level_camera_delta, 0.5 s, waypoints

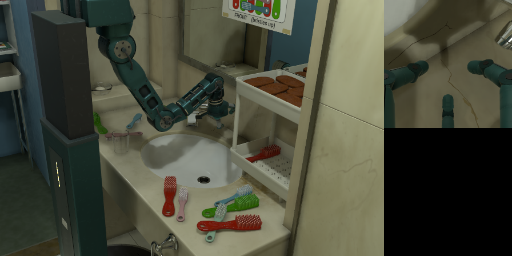R 158 750 1686, 27 65 71, 8 -75 66, 65, tips 0 -41 153, 35 20 152, -35 20 153. Base. Camera 855, 1 43 90, 100 -3 0

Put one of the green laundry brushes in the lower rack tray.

R470436548495437472501t500500500i501501500m500500500 B500500500
